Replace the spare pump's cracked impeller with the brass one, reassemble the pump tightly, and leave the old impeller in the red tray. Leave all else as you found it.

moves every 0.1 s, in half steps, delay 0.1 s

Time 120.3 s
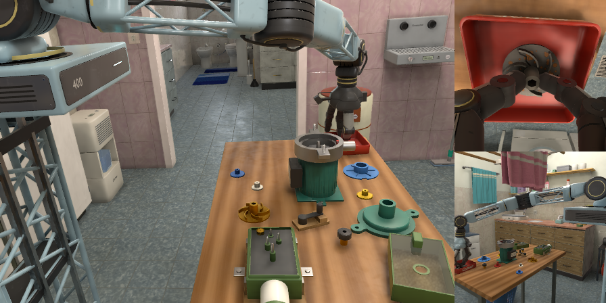C523 R589610527500600503502497600011t500484674i530595676m500518677r470599675e527506434

hold
R500502500t500529485m500455473
Rt500510496m500483494
Rt500499500m500499500
Rm500501500
Rt500499500
hold
Rt500497500m500501500
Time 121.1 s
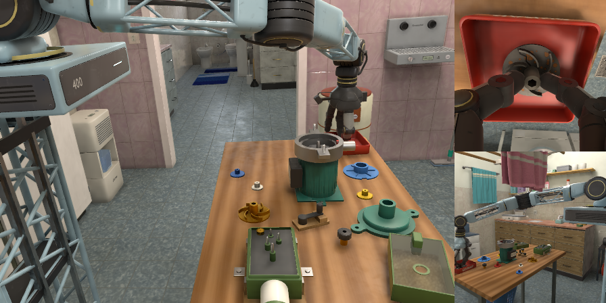C523 R589610527500600503502497600016t500482675i530595676m500521677r470599675e527506434

Rt500491501i500510495m500505500r500508495
R500496500t500489501i500517490m500506500r500514491
R500464500t500492501i500517490m500507501r500515490
R495432497500498500500i500515490m500503501r500515489
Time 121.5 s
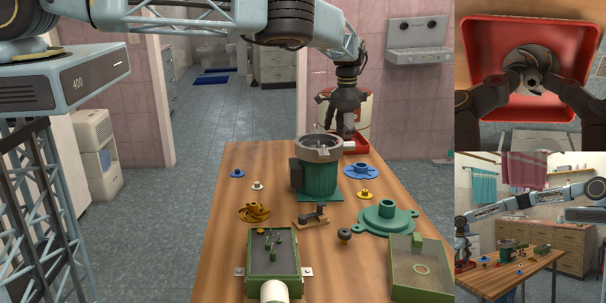C523 R589609527500600503502497600028t500474675i530606671m500526677r470608669e527506434

R474412488500484500500t500499500i500514489m500500501r500513490e508444457
R449414475498470501500i500511491m500498500e506442437
R428428459498464501500r500506495e505446420
R415444449498462501500
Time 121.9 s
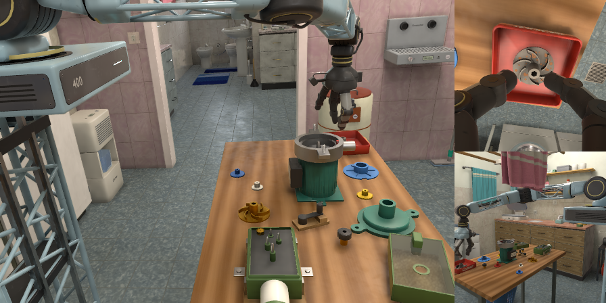C523 R582591524501600503488497599031t500472676i530622659m500527678r470623659e528495426

R408458442500462503500e496458409
R408464436500462503500i500501499e491462410
R409470431498462504500e487468411
R412472428498460504500e484470414
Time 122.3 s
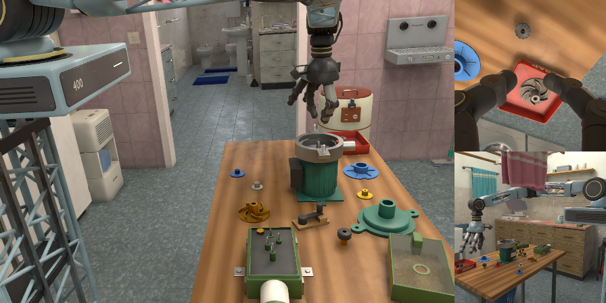C523 R560582509500600502457498590031t500472676i530624657m500526678r470624657e527483401

R412480425498460501500e480474412
R417484421498462501500e477476415
R418488417498462504500e473478413
R421490415498462504500e470480415
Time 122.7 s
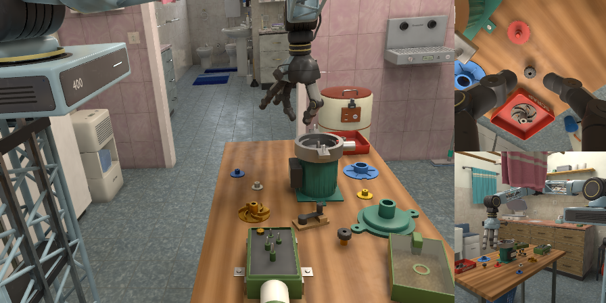C523 R542578492500600502433499574031t500472676i530624657m500526678r470624657e522477382

R423496410498462501500e465484416
R426500408498462501500e460486410
R429504405498462501500e456488411
R434508404498462501500e451488413
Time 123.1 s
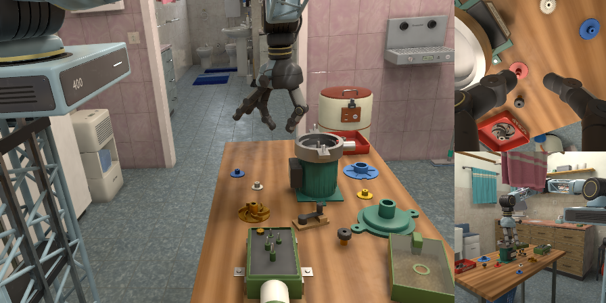C523 R527577473500600501415500552031t500472676i530624657m500526678r470624657e513473363

R438514403498462501500e447492414
R442522402498460501500e444496416
R448532400498462501500e440500417
R454542403498462501500e441504425
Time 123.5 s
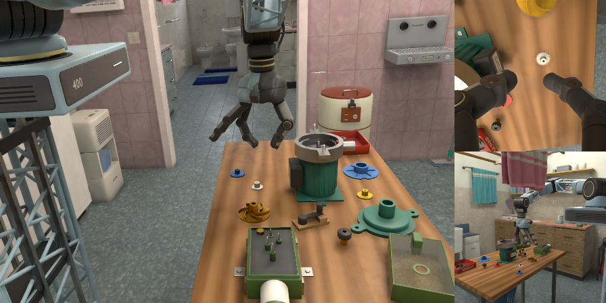C523 R514582451500600501403500525031t500472676i530624657m500526678r470624657e501472344

R461558412498462501500e446516431
R469570424498464501500e457526447
R481578448500468500500e475534468
R491574471500476500500e495538491
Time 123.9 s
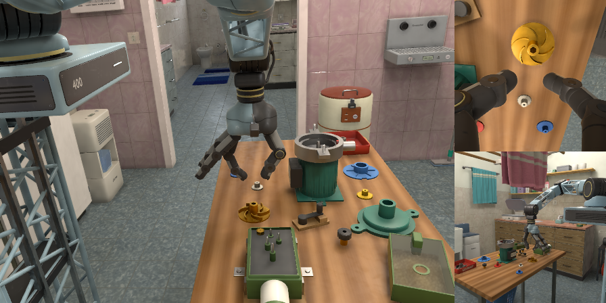C523 R508597435500600501400500498031t500472676i530624657m500526678r470624657e492477332

R497546490498486501500e505528503
R499516498
R500500500499500498500
hold
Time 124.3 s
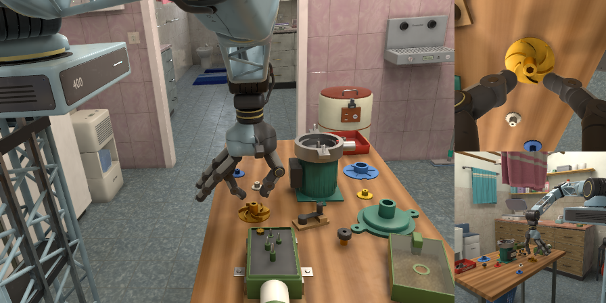C523 R507603434500600500400500492031t500472676i530624657m500526678r470624657e492481332

hold
R500510500500508500500
R500520500500514500500
R502528499500512500500
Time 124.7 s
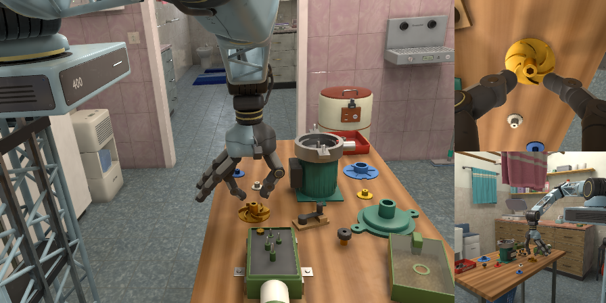C523 R507605434500600500400500497031t500472676i530624657m500526678r470624657e493483332

R500530500e502528499
R498524501
R500514500
R500506500
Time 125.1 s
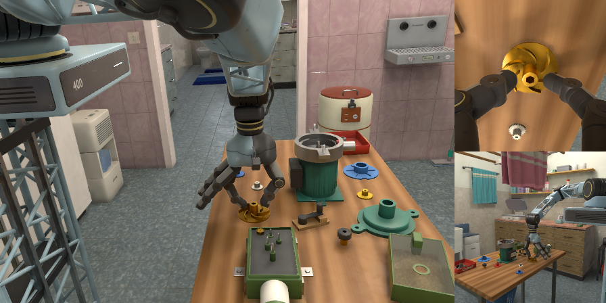C523 R508610434500600500400500500031t500472676i530624657m500526678r470624657e493487332

hold
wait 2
Rt500503500m500497500
Rt500506500m500493500
Rt500510500m500490500
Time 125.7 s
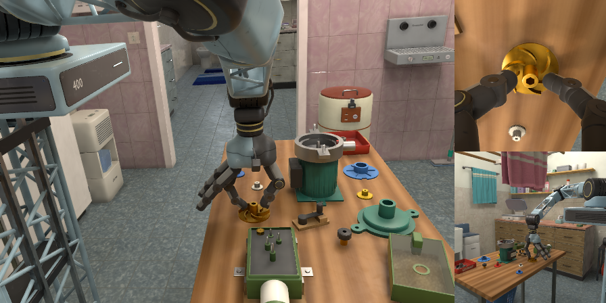C523 R507610434500600500400500499026t500474676i530624657m500524678r470624657e493487332

Rt500505500m500496500
Rt500510497i500497503m500484494r500497503
Rt500523489i500494505m500464480r500493506
Rt500536479i500493506m500447463r500493506
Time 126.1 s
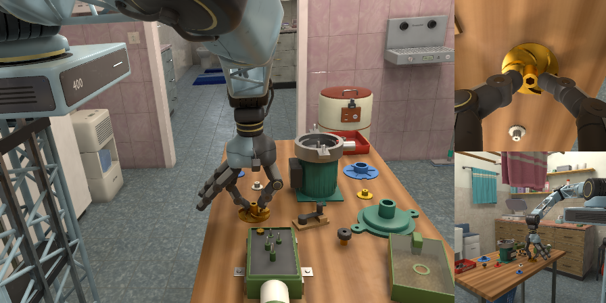C523 R507610434500600500400500499013t500480675i530622659m500517677r470622659e493487332

Rt500538477i500492506m500446459r500492506
Rt500538477i500492506m500445459r500492506
R500494500i500492506r500492506
R500474500t500537478i500492505r500492505
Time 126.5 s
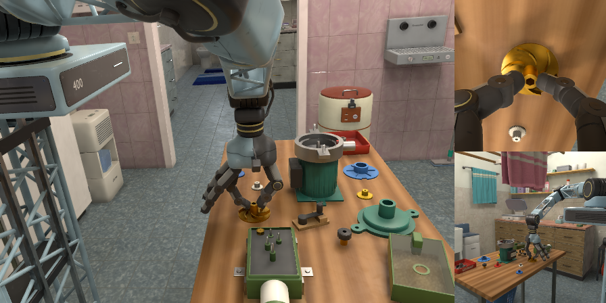C523 R508610434500600500400500500012t500482674i530614665m500516677r470614666e493487332

R500452500i500492505r500492505e492464494
R500434500i500492505r500492505e488454492
R499430498i500492505r500492505e486450493
R500452500i500492505r500492504e490466495
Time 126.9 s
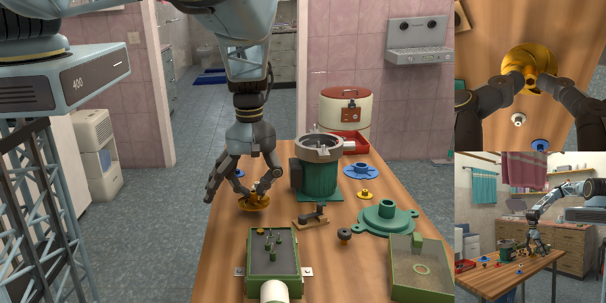C523 R507598434500600500400500500011t500482674i530604672m500516677r470603672e491478331

R500480500e496486498
Re500496500
Rr500496501
R501492502500504500500
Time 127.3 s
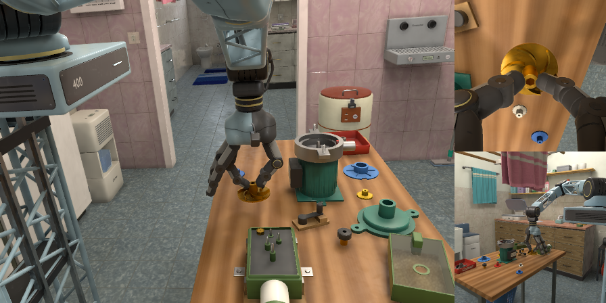C523 R508596434500600500400500500011t500482674i530598675m500516677r470597675e491477331

R503462503500524500500
R510426505501546502500e484464493
R522402510501564502500e483454496
R537398518500574503500e494452505
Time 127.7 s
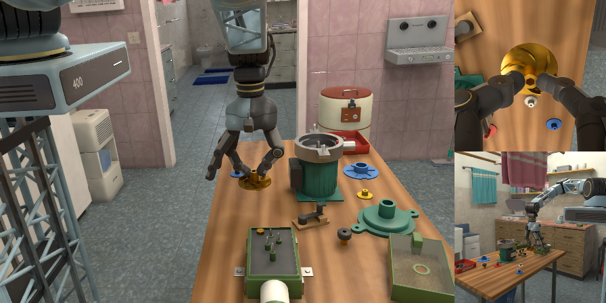C523 R509586434500600500403500523011t500482674i530598675m500516677r470594676e489473330

R559404529500578503500e511454525
R572416538501578502500e521462534
R586434545501578502500e533468545
R593454550501578502500e543480553
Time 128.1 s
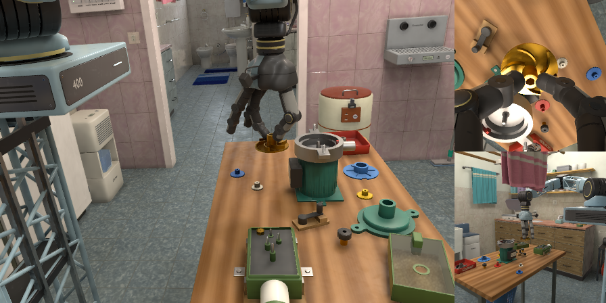C523 R524566443498600502437498578011t500482674i530598675m500516677r470594676e492462336

R601472553503578500500e548492559
R601490553502578499500e551502562
R593516547502574499500e549512561
R576536540502566499500e542522549
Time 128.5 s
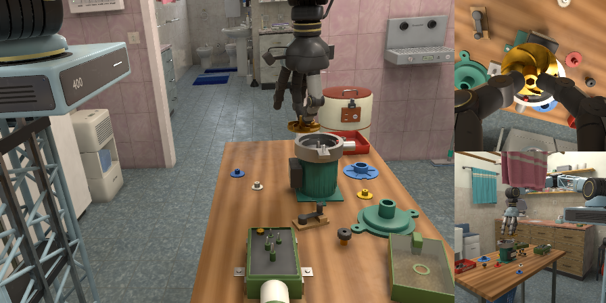C523 R545564454499600503490497599011t500482674i530598675m500516677r470594676e503462350

R544544523502542499500
R514540507502516499500
R499524498500502497500
R497506497
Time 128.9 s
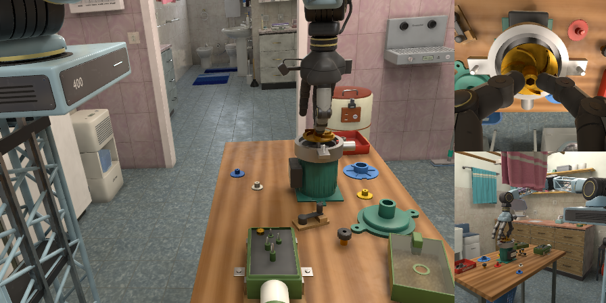C523 R551572457500600504510496599011t500482674i530598675m500516677r470594676e507467354

hold
hold
hold
hold
R500502500
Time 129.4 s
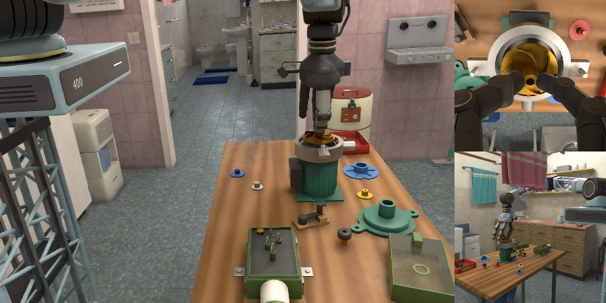C523 R551572457500600504509496600011t500482674i530598675m500516677r470594676e507466354

R502506499
R502508499500498500500
R500510500e503514500
R498510501
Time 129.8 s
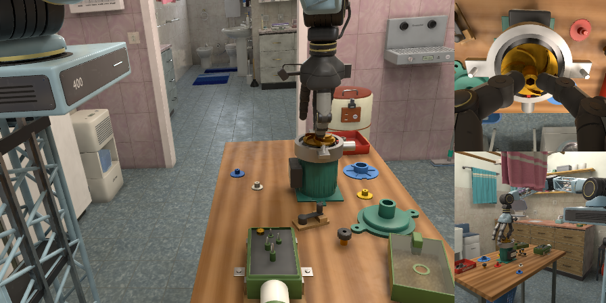C523 R551574457500600504508496600011t500482674i530598675m500516677r470594676e508468354

R499512498
R499512498
R499516498
R500514500
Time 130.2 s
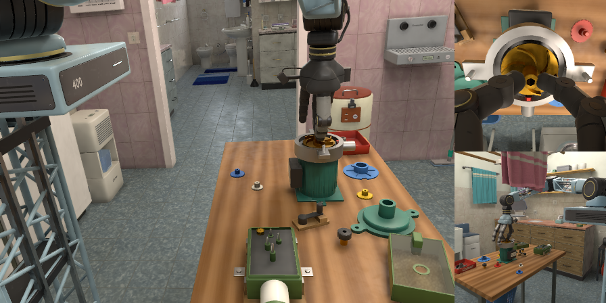C523 R551576457500600504508496600011t500482674i530598675m500517677r470594676e508469354

hold
hold
R499520498
R499530498
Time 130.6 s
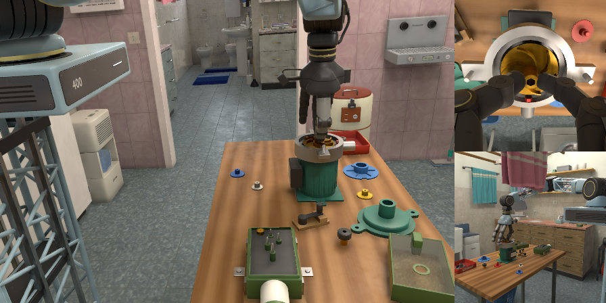C523 R551577457501600504508496600011t500482673i530598675m500517677r470594676e508469354

R500538500
R500536500e504526499
R499526498
R500518500
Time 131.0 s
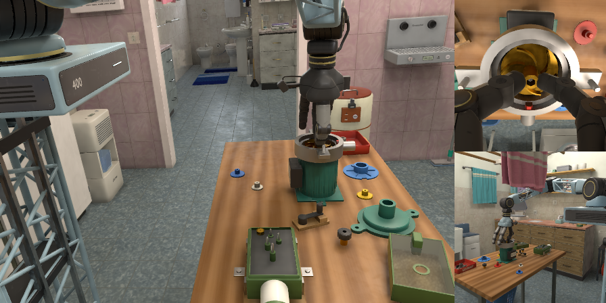C523 R551581457500600504508496600011t500482673i530598675m500517676r470594676e509472355

R500510500
R500500500
R500500500
hold
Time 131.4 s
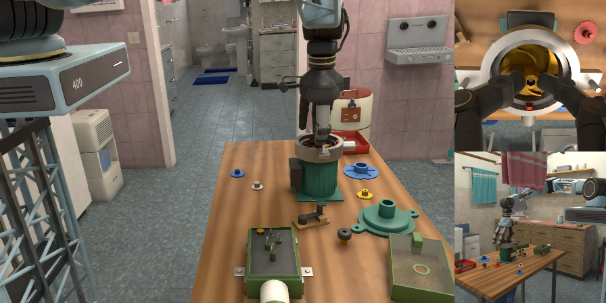C523 R551581457500600504508496600011t500482673i530598675m500517677r470594676e508472354

hold
R500504500t500520491m500468484
R500504500500502500500t500499500m500499500
Rm500500501
R500504500500500500500
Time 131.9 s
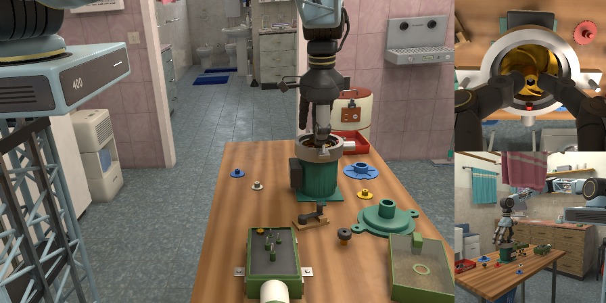C523 R551581457500600504509496600014t500481674i530598675m500518677r470594676e508472354

R500502500t500500499m500500499
Rt500499500i500502499m500500499r500502499
Rt500495500i500503498m500504499r500504498
R500494500t500488502i500514491m500510500r500517491
R500466500t500483502i500516490m500514500r500520489e495482497
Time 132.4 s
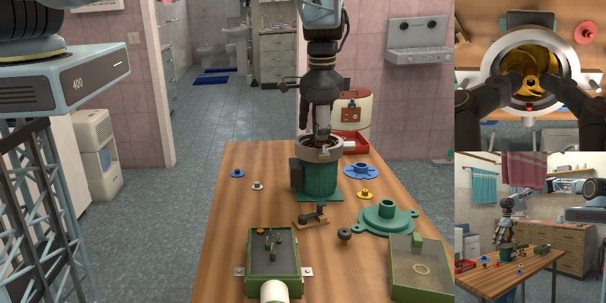C523 R551581457500600504509496600020t500478674i530600674m500521677r470597675e508471354

R505440503500506500500t500485502i500516489m500513501r500517490e494468502
R534438521498524501500t500491501i500514489r500515489e509468526
R565454542498540501500i500510492r500510492e528482555
R587484555497548500500i500507494r500508494e541500573
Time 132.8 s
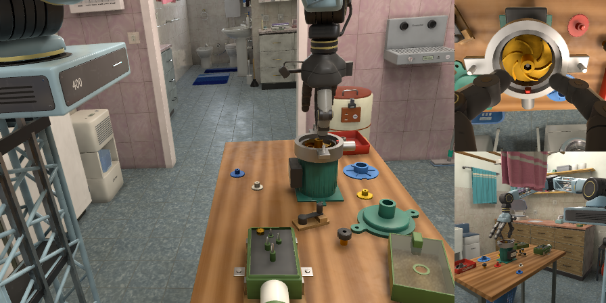C523 R556570460501600504520496598049t500463676i530619662m500535678r470618662e510466359

R589508555497550500500i500504497e545516580
R587532552497552500500r500502498e543530581
R583552550497552500500e541542581
R570572545499550498500e535548575
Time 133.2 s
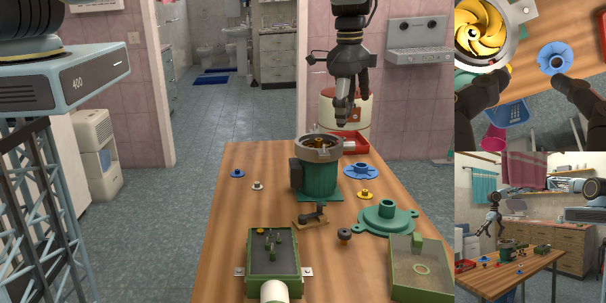C523 R573571470501600502551498586050t500462676i530625657m500536678r470625657e517469373

R560582536499550498500e530554569
R543594526499550498500r500503497e524560559
R533602520499548498500r500503497e518564548
R518596511500542497500r500503497e512558532
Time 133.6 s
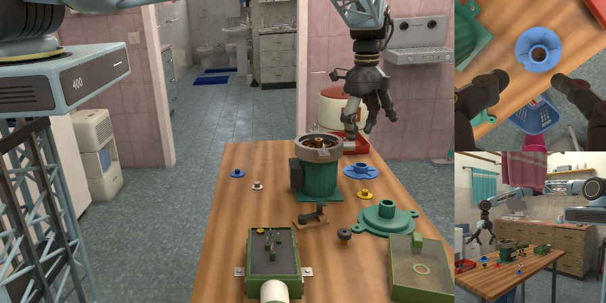C523 R586591479499600500582501557050t500462676i530625657m500536678r470620662e525485391

R508582503500532497500r500503497e506548516
R502548499500518497500r500506495e505526509
R499520498
hold
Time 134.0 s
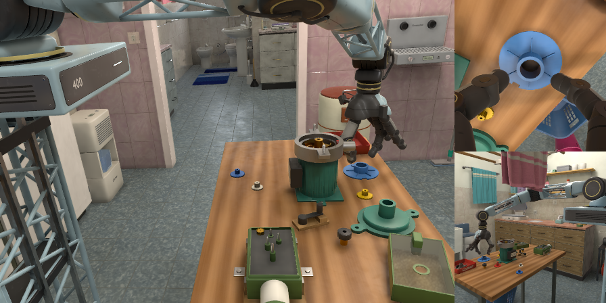C523 R588605480500600500592500539050t500462676i530625657m500536678r470620662e526491394

hold
R499508498
R499520498
R499528498
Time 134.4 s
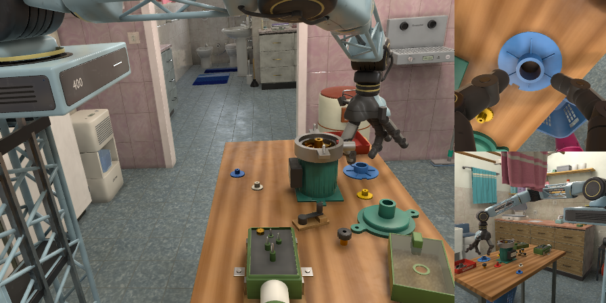C523 R588605480500600500592500540050t500462676i530625657m500536678r470624657e526491394

R500530500
R500526500
R498516501
R500506500
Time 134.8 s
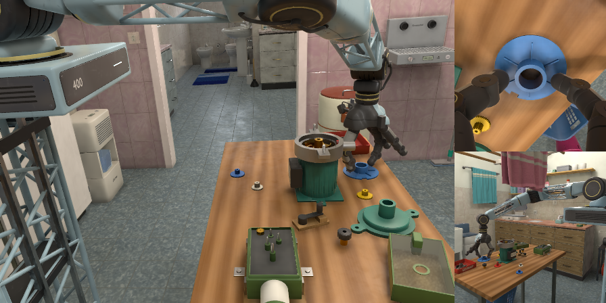C523 R588612480500600500592500540050t500462676i530625657m500536678r470624657e526495395

hold
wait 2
Rt500504500m500496500
R499500498500498500500t500507500m500493500
Rt500510500m500490500
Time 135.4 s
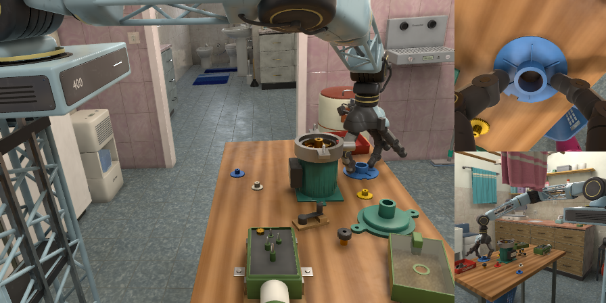C523 R588612480500600500592500540047t500464676i530625657m500534678r470624657e526495395

Rt500505499i500499501m500493498
Rt500518494i500496504m500473490r500497502
R500498500500502500500t500532486i500493506m500453475r500494505
Rt500542479i500492507m500442463r500492507
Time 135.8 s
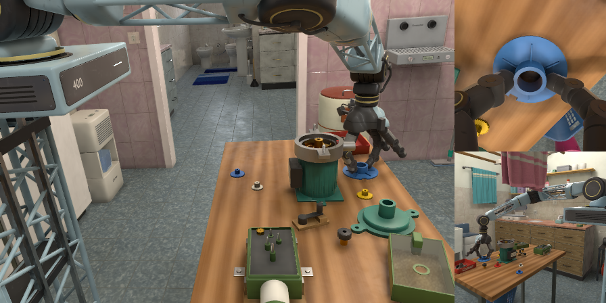C523 R588612480500600500592500540032t500471675i530621660m500526677r470621660e526495395

R500496500i500491507m500443464r500492506
R500478500i500493505r500492506e498494491
R500454500t500536484i500493505m500448470r500492506e499482490
R500436500t500530487i500492505m500454476r500492505
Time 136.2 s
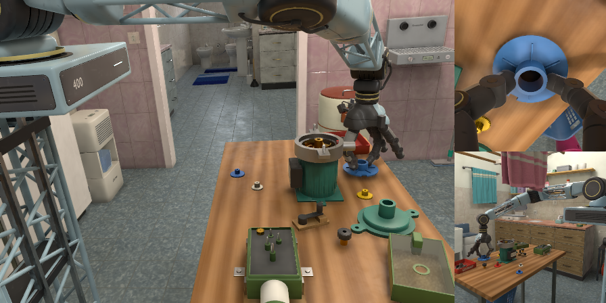C523 R588609480500600500592500540031t500472674i530612668m500526677r470613666e526494394

R498434501t500525490i500492505m500460482r500492505
R500456500t500524491i500493504m500462483r500492505
R500486500t500528489i500495503m500456479r500492504
Rt500532486m500451473
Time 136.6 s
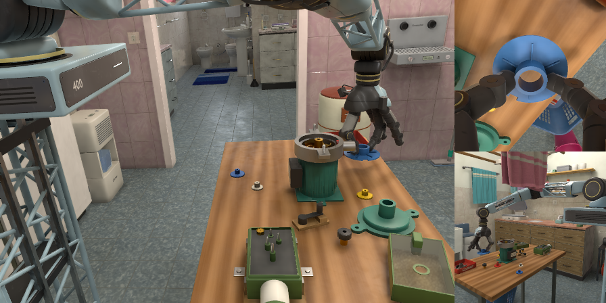C523 R588598480501600500592499540032t500472675i530603673m500527677r470603673e525486393

R500500500t500536483i500498501m500446468r500497501
R499494498501496502500t500540480m500442463r500497501
R497466497501478502500r500496502e497490487
R495436497500456500500i500499500e494472481
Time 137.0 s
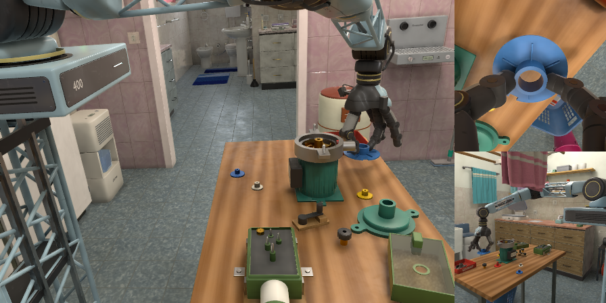C523 R588597480500600500590500543031t500472674i530601674m500526677r470598675e525486392

R484412490500438500500t500539480r500497501e488454468
R470402484500428500500e483442459
R458406473500424500500i500497501e476442444
R443416464501422502500e471448435
